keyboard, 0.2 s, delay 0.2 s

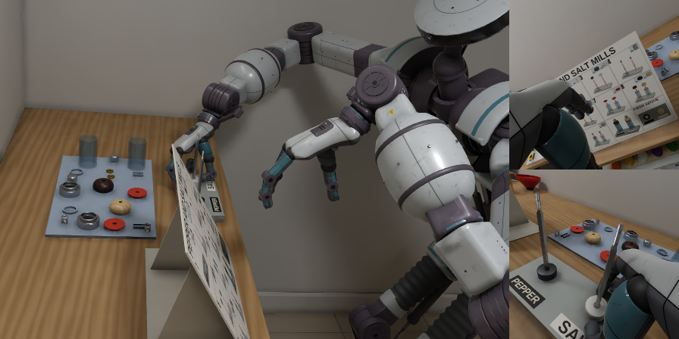R -65 789 1580, 19 93 -32, -87 0 -50, 27, tips 24 24 134, 25 90 135, 8 54 86. L 164 557 1125, 0 100 0, 95 0 31, 119, tips 22 14 152, 30 -130 154, 6 -130 154. Base. Camera 809, 6 42 91, 99 -13 0

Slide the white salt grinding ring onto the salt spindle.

R> r25 x1 thumb 0 3 0 index 0 -4 0
